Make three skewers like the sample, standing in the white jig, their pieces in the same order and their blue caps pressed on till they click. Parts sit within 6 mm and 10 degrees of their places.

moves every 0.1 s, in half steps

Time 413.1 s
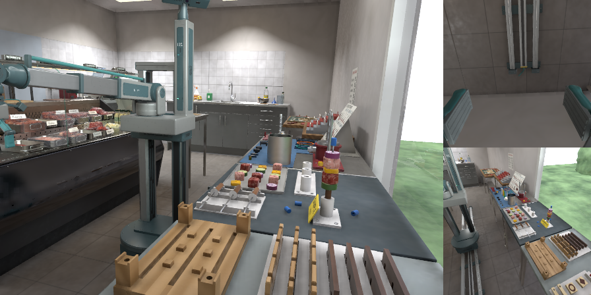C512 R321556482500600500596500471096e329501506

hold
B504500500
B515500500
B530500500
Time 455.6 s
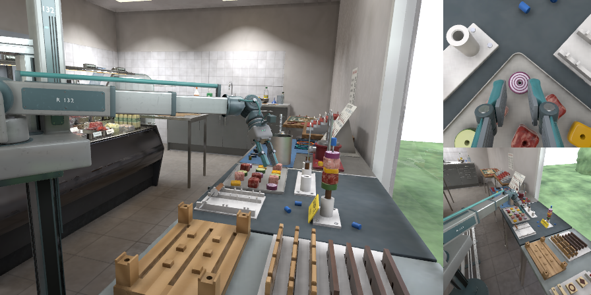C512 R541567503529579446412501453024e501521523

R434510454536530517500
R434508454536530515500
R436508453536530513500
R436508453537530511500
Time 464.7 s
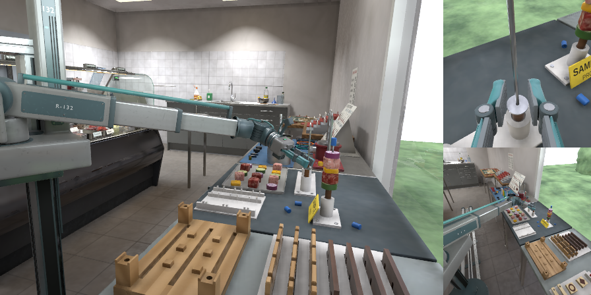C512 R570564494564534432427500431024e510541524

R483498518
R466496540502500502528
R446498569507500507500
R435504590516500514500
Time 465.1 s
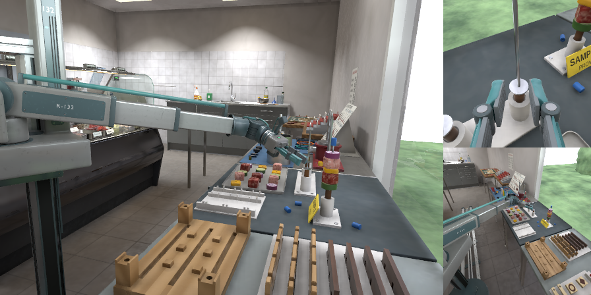C512 R564564501564537432427500431031e506540529

R433514602525500524500
R434522608530500529500
R438526610534500533500
R440528611535500535500
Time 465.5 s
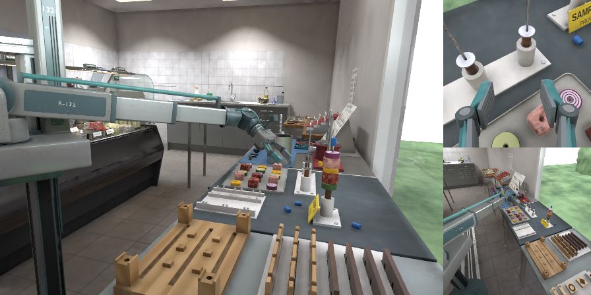C512 R554567518556557440427500431052e500533540

R440528611535500535500
R440526609535500535500
R442524607536500533500
R445524599534500531500
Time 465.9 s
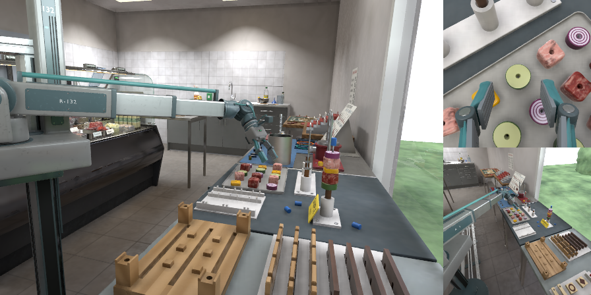C512 R544572536543578454427500431052e497526550

R456520581527500524500
R467514560520500519500
R481508536512500512500
hold
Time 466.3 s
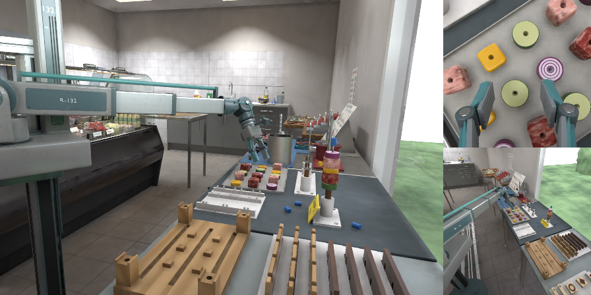C512 R539574546535586463427500431052e497524555

hold
hold
hold
R502514500
R502530502
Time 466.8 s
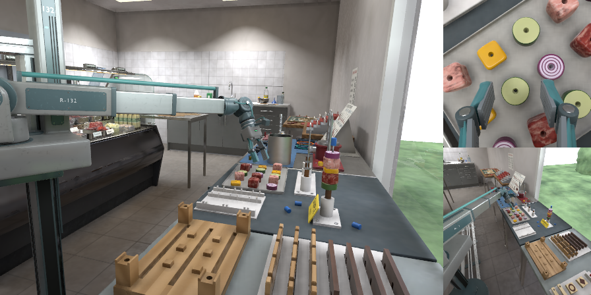C512 R538575546534587464427500431052e497524555

R504544503
R504550503
R504546503
R502538502
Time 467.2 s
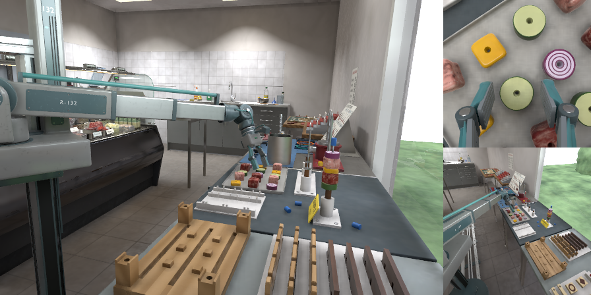C512 R539583547534587464427500431052e498531555

R502522502
hold
R500504500
R500502500500500500482
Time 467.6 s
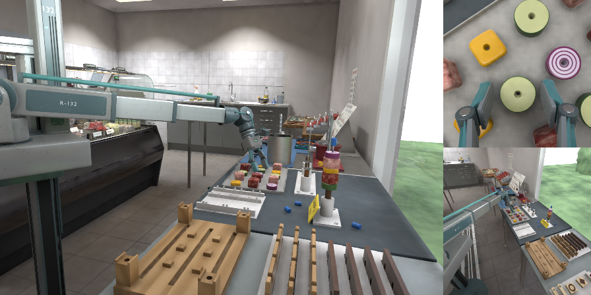C512 R539585547534587464427500431052e498533555

hold
hold
hold
hold
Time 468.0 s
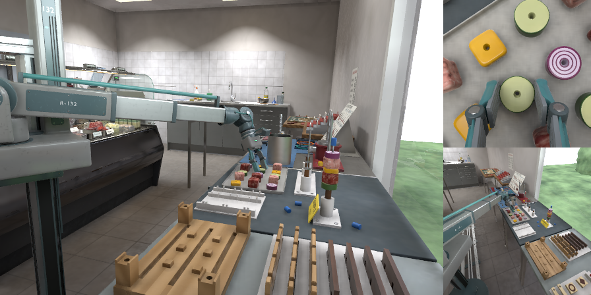C512 R539585547534587464427500431038e498533556

hold
hold
hold
R500476500
R500448500
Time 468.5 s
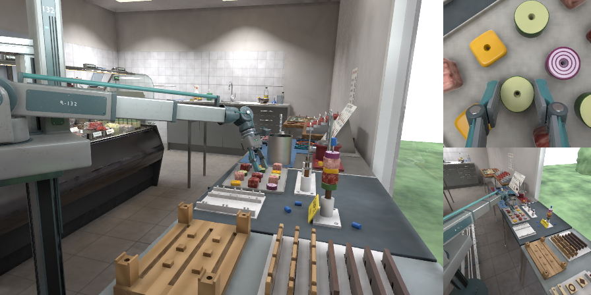C512 R539583547534587464427500431037e498533556

R506410501500494500500
R514386502500486500500
R526370504500476500500
R532364505500468500500
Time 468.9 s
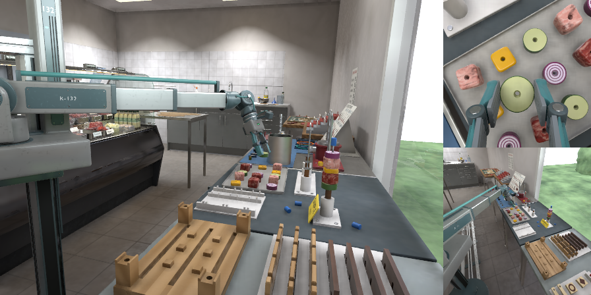C512 R542565547537587467433500425037e499518555

R538362505500464500500
R538362505500462500500
R540364506500462498500
R542366504500462498500
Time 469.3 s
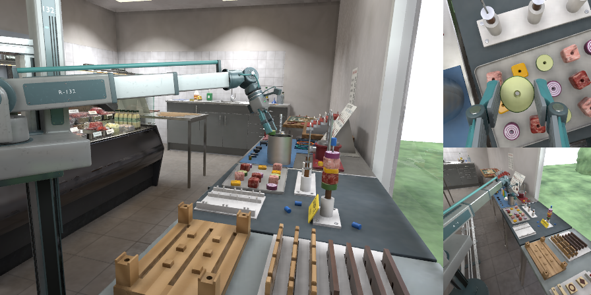C512 R548542548543587476451500413037e501498551

R559380498500464498500
R582398491500466500500
R607434483500474500500
R625468475500482500500
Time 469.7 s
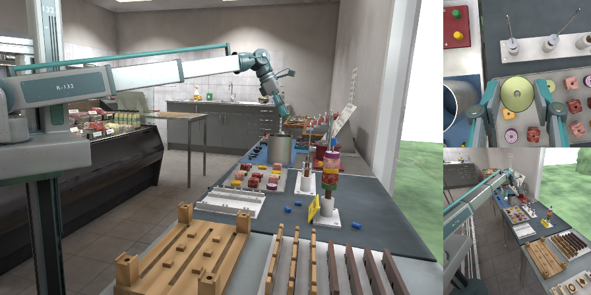C512 R562526547547587484467500405037e510482546

R630496470
R624512469500494498500
R601516474
R572514478
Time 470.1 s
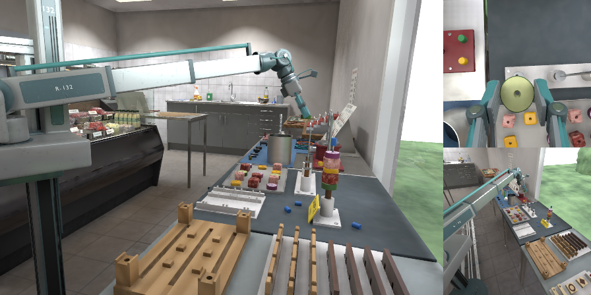C512 R581528542548587486471500404037e529482542

R540510486
R519506495
hold
hold
hold
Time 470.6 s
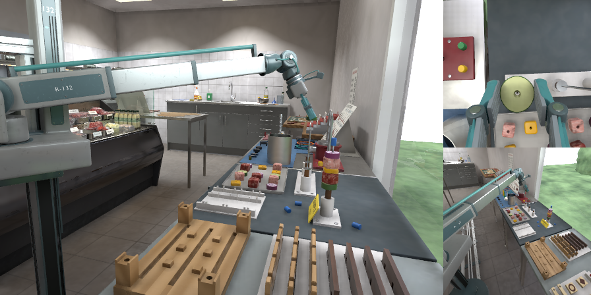C512 R585529541548587486471500404037e534483540

hold
hold
R498500500
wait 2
R500514500
R502530500
R502554500
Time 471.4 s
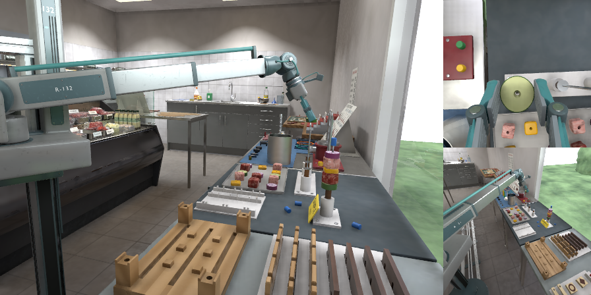C512 R585530541548587486471500404037e534485540

R502572500
R500590500
R500606500
R500612500
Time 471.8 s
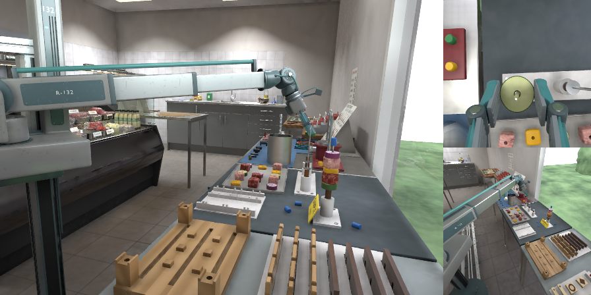C512 R585544541548587486471500404037e534497540

R498610500
R500590500
R498568500500500500514
R500540500
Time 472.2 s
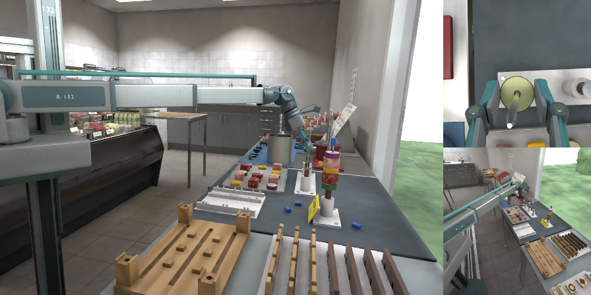C512 R585561541548586486471500404042e534511540

hold
hold
hold
hold
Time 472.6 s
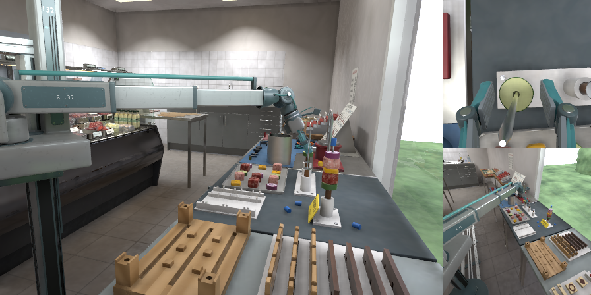C512 R585562541548586486471500404051e534513540

hold
hold
R477498507
R452498509
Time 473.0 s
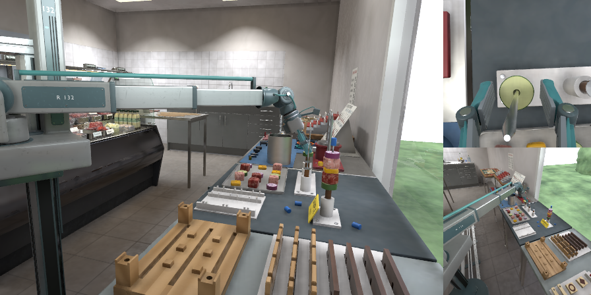C512 R583562541548587486471500404051e534513540

R419504503
R399516488
R390532464
R390544446
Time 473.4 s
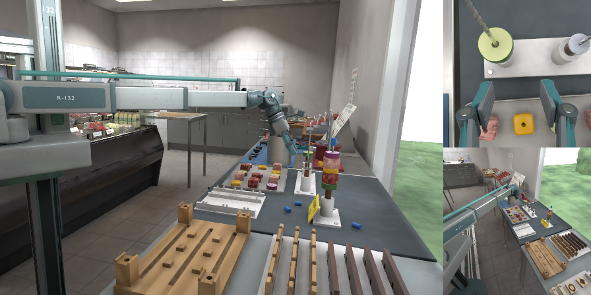C512 R567565539548586486471500404051e519515539

R398548437
R407548440
R426538451
R446528466
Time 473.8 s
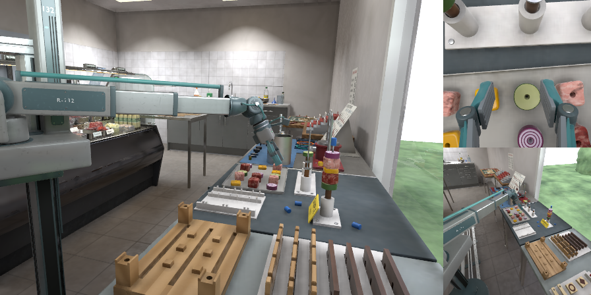C512 R553573529548586486471501404051e503522529

R469516479
hold
hold
hold
hold
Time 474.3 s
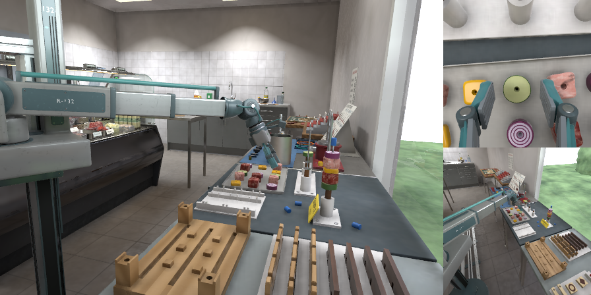C512 R550574528548586486471500404051e499524527

R500514500
R502530500
R502546502
R504550503
